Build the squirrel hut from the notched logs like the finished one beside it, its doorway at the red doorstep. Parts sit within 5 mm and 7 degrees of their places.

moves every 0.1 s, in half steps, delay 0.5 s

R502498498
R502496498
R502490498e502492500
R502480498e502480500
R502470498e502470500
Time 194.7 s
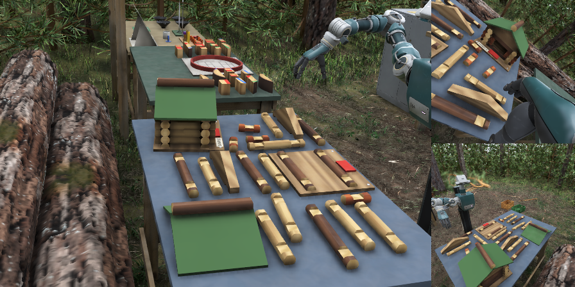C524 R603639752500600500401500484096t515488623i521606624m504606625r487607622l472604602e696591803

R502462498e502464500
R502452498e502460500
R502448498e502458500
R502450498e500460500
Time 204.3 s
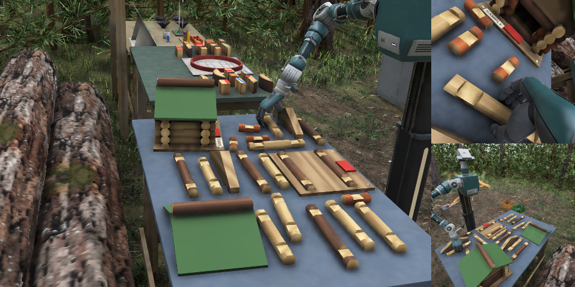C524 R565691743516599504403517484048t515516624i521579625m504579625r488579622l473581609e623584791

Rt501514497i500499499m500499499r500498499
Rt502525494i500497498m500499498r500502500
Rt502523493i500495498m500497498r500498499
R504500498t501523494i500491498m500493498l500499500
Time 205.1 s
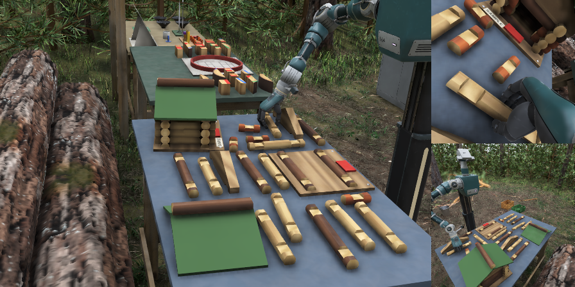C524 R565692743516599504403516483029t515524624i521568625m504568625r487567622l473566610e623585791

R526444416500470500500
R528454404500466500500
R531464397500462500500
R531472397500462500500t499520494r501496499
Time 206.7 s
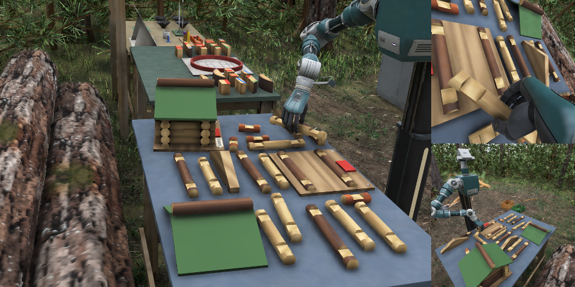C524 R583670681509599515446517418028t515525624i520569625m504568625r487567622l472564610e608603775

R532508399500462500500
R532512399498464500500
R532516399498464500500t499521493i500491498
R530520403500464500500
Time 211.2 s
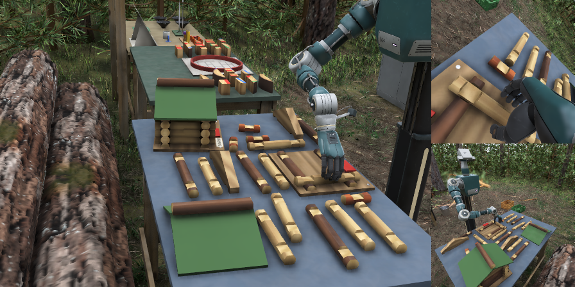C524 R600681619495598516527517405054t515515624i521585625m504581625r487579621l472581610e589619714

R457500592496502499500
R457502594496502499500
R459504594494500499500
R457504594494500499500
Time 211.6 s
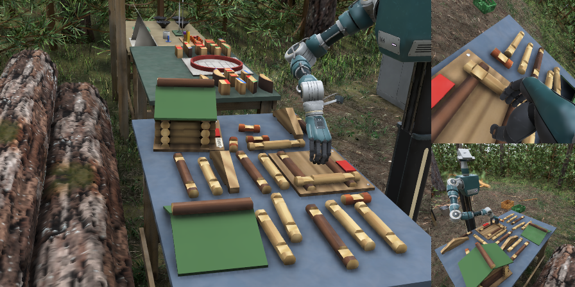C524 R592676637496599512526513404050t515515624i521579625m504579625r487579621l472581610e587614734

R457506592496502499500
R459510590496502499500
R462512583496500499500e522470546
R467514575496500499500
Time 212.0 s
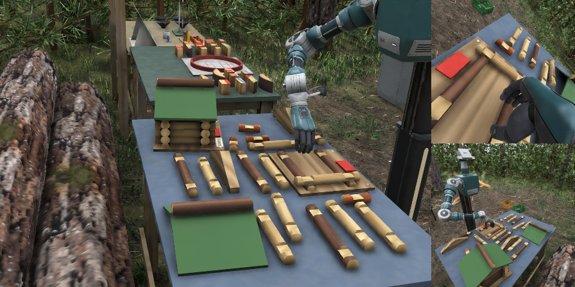C524 R582676657497600508526508404050t515515624i521579625m504579625r487579621l472581610e590607753

R473514560496500499500
R483520544
R489518526
R497510508500500500500
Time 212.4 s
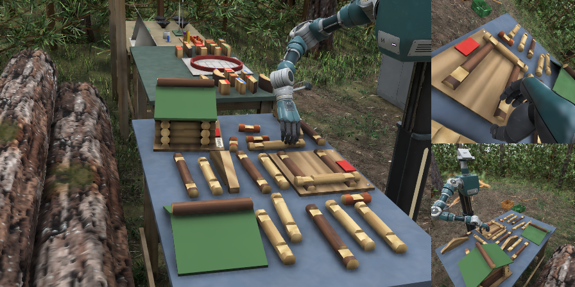C524 R573678677498600504525504403050t515515624i521579625m504579625r487579621l472581610e596600767

R500500500
hold
hold
hold
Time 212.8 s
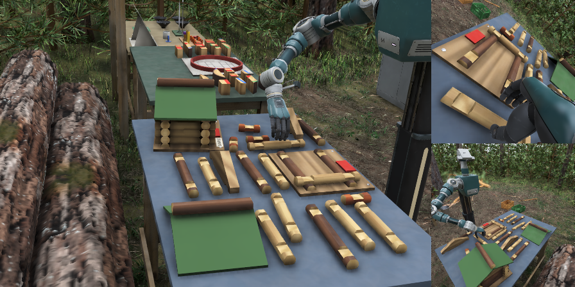C524 R567681690499600500525501403050t515515624i521579625m504579625r487579621l472581610e600597772

R501516494
R499530492500502500500
R501536494
R502532498
R502526498
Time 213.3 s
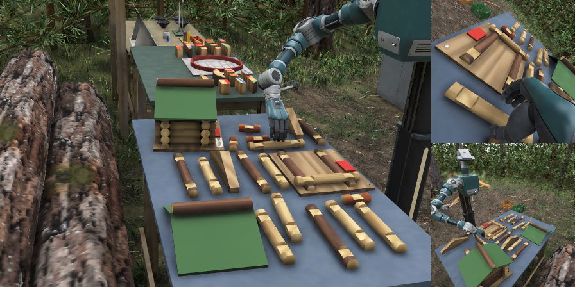C524 R566682692499600500525500403050t515515624i521579625m504579625r487579621l472581610e600597772

R502518498t500503500i500497500m500498500r500497500l500499500
R502512500t500508500i500492500m500492500r500492500l500493500
R502508500t500512500i500488500m500488500r500488500l500490500
Rt500511500i500488500m500488500r500488500l500490500
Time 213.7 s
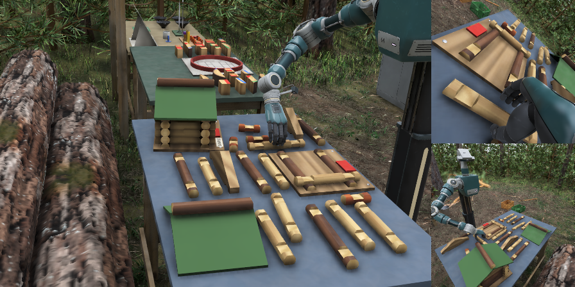C524 R566687691499600500524500403050t515515624i521579625m504579625r487579621l472581610e600600770

Rt500510500i500489500m500489500r500489500l500489500
R504498498t500502500i500500499m500501500r500499500l500496500
Rt501511497i500498498m500501499r501498499
Rt501521493i500494497m500500498
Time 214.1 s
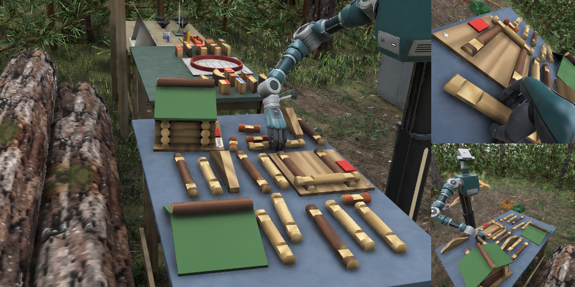C524 R566692691500600500524500403044t515517624i521576625m504577625r487576621l472579610e600603768

Rt501520494i500491498m500497498
R502494498t500519494i500487497m501493498r500497499l500498500
R502476498t500518495
R505454493
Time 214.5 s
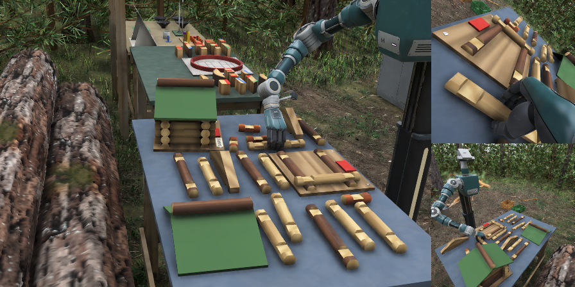C524 R566692691499600500524500403029t515522625i521566626m504566626r487566622l472566610e600603768

R525446473e494474515
R548448450e491480507
R566462431
R571476425500502500500
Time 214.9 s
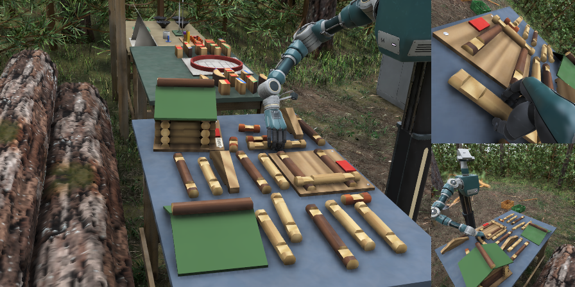C524 R566692691499600500524500403027t517527624i521569625m504569625r487568622l472567610e600603768

R569492427
R562500434
R550512449
R534516464
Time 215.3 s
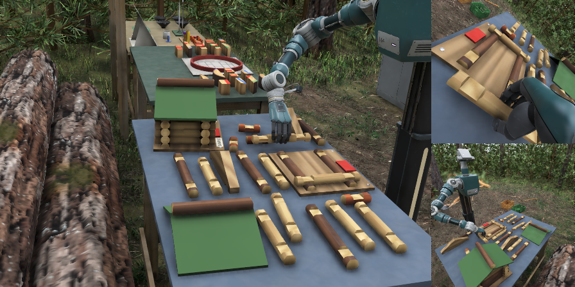C524 R570683686499600500524500403027t516526624i521568625m504568625r487568622l472565610e599599771

R520512481t499520494
hold
R502500498
hold
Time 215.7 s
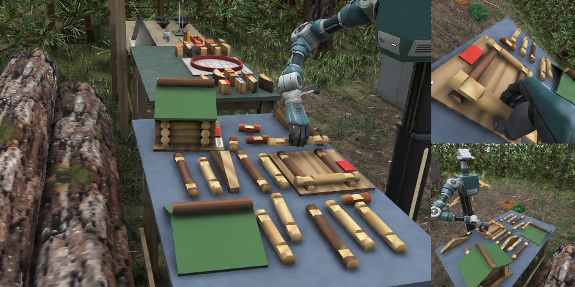C524 R584680671499600500523501403027t516526624i521568625m504568625r487568622l472565610e598603766

R502500498
R500510498500496502500
R498524498500492502500
R498526498
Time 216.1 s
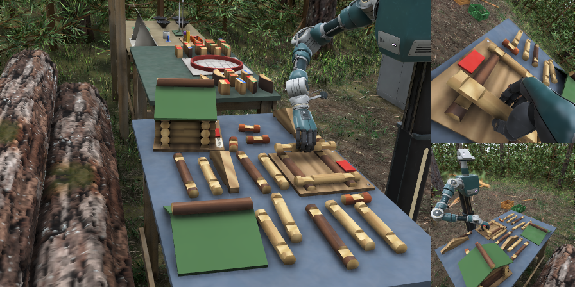C524 R589683666499600500523500403027t516526624i521568625m504568625r487568622l472565610e598606763

R500522498500496500500
R502516500
R504512500
R502508500
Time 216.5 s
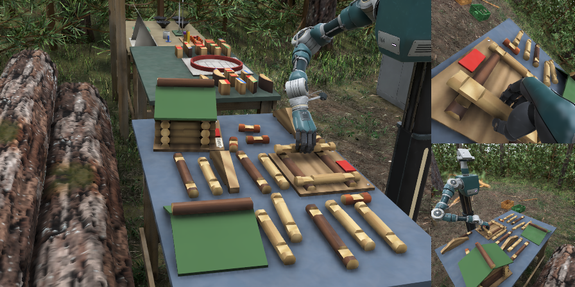C524 R588684666499600500525501403027t516526624i521568625m504568625r487568622l472565610e598607762

R502506498t499515496i499491498m500496499
Rt500505499i500497500m500499500r500499500
R504498500t500499500i500501500m500501500r500501500l500501500
Rt500499500i500501500m500501500r500502500l500502500
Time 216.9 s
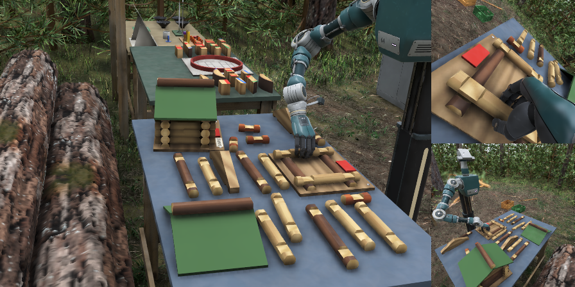C524 R588689666499600500528500404027t516526624i521568625m504568625r487568622l472565610e597609760

Rt500499500i500502500m500502500r500502500l500503500
Rt500498500i500502500m500503500r500503500l500503500
Rt500495500i500506500m500506500r500507500l500507500
Rt499492500i500508500m500508500r500509500l500513500
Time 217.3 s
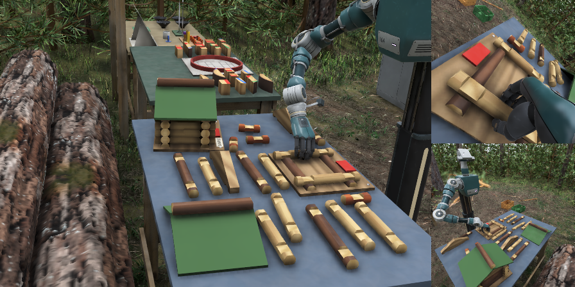C524 R588690666499600500528500404029t516525624i521568625m504568625r487568622l472565610e597609760

R502500498
hold
hold
R502478498i500501500m500501500
R500456500
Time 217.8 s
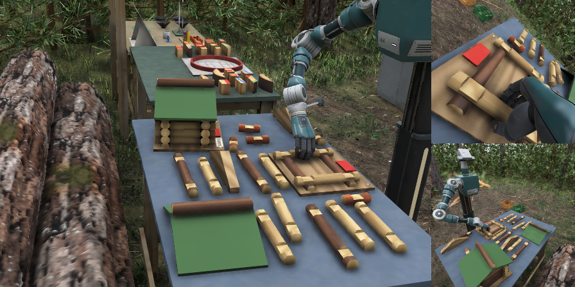C524 R588690666499600500528500404035t516522624i521572625m504572625r487572622l472570610e598609760

R484444514500502502500
R463446529500504500500
R441454544500506500500
R426466552500506500500
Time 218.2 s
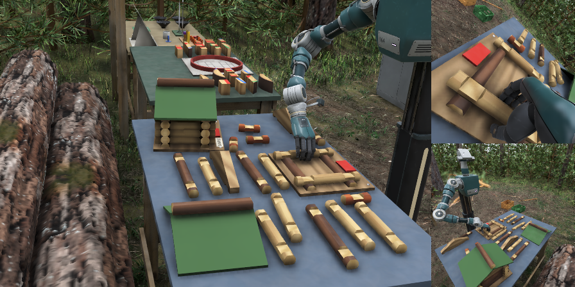C524 R588690666499600500528501404048t515515624i521578625m504578625r487579622l472581610e598609760

R420480556500506500500
R418486557500506500500e496470517
R419492559502508500500
R417498559502508500500
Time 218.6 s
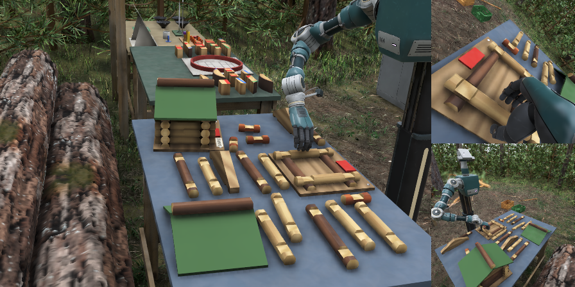C524 R584680669498600500526501404049t515515624i521579625m504579625r487579622l472581610e597604765

R419506559500506500500
R422510556500506500500
R434516549500506500500
R444522539500506500500
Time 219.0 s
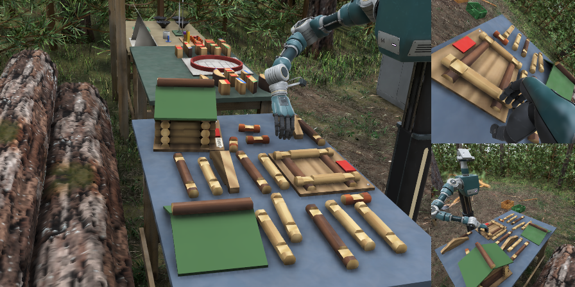C524 R567674681498600500522500402049t515515624i521579625m504579625r487579622l472581610e596597770

R461528527
R476530519502502502500
R491518507
R498506502
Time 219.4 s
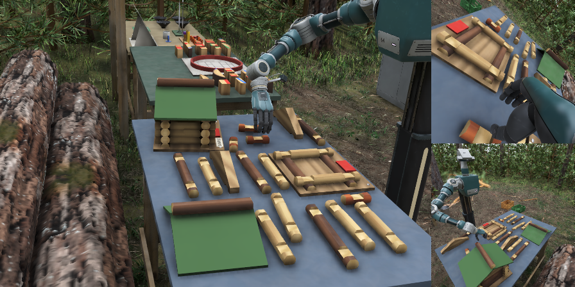C524 R550675694499600500517500401049t515515624i521579625m504579625r487579622l472581610e596595770

hold
hold
R504498498
hold
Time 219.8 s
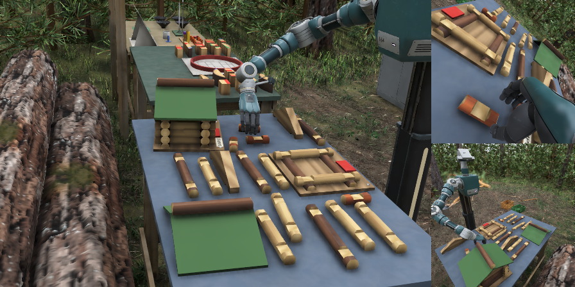C524 R540681700499600500514500401049t515515624i521579625m504579625r487579622l472581610e594598766

R504508498
R504524498
R503534496500498498500
R501534496
R504528498500500500500
R504522500
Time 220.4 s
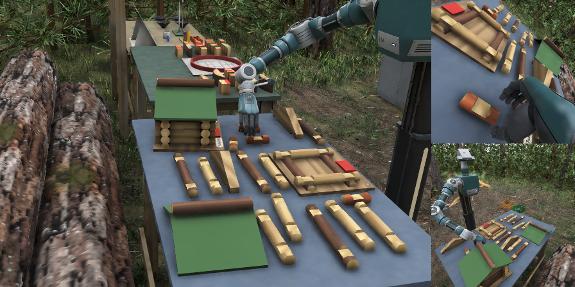C524 R540682701499600500514500401049t515515624i521579625m504579625r487579622l472581610e594599766

R502514500t500506500i500494500m500494500r500494500l500496499
R502508498t500511500i500489500m500489500r500489500l500491499e495500495
R502504498t500512500i500488500m500488500r500488500l500489500
Rt500511500i500488500m500488500r500488500l500487500
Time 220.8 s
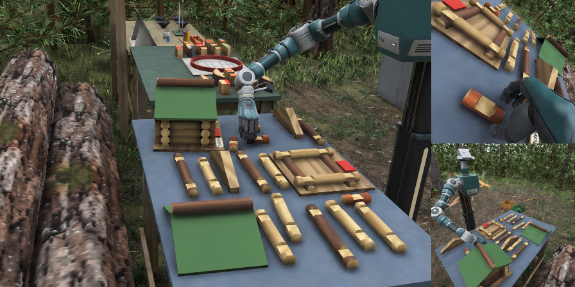C524 R540688700500600500515500401049t515515624i521579625m504579625r487579622l472581610e594602762

Rt500501500i500499500m500499500r500494500l501494500
Rt500507498i499497499m500499499l501496500
Rt501516496i499494498m500498498
Rt502521494i499489497m500495498
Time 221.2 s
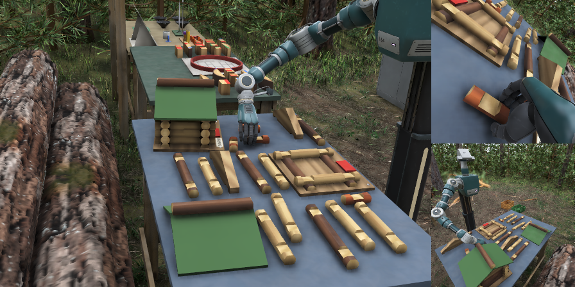C524 R540692700500600500515500401039t515520624i521573625m504574625r487574622l472577609e594604761

Rm500494498
Rt502520494i500486496m500491497r500498500l500498500
hold
R504498498
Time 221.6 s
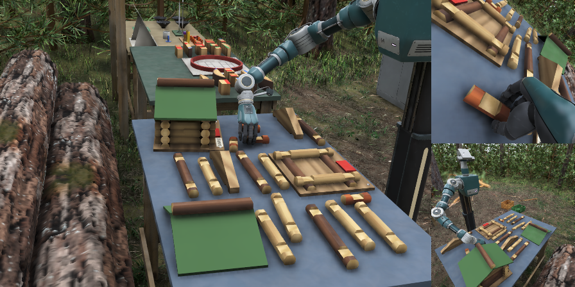C524 R540692700500600500514500401031t515523625i521568626m504569626r487563622l473566609e593604761

Rt501520494
hold
hold
R510478497500496500500
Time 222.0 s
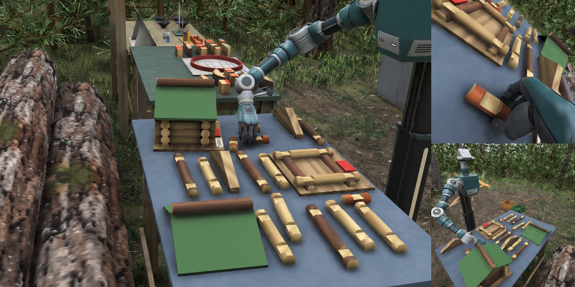C524 R540692700500600500514500401028t515526624i521568626m504569625r487562622l473564609e593604761

R517458492500490500500
R528448484500482500500
R541452477500474500500
R549458472500466500500
R553466471500464500500
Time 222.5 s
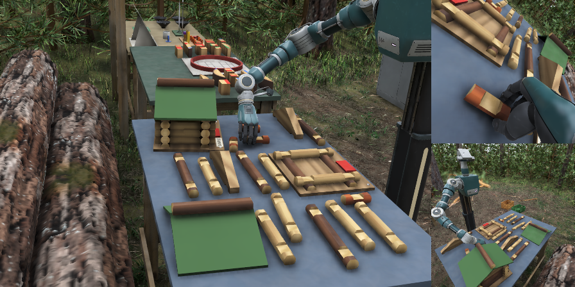C524 R540692700500600500514500401028t515526624i521568626m504569625r487561622l473563609e593604761

R555474469500464500500
R557478469500462500500
R557480469500462500500e487494490
R555482469502464500500
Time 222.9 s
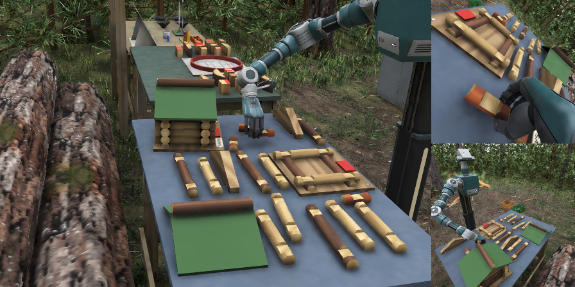C524 R545683697499600500527500404028t515526624i521568626m504569625r487561622l473563609e594600765

R555486469502464498500
R555488471500462498500
R555490471500462500500
R555490471500464500500
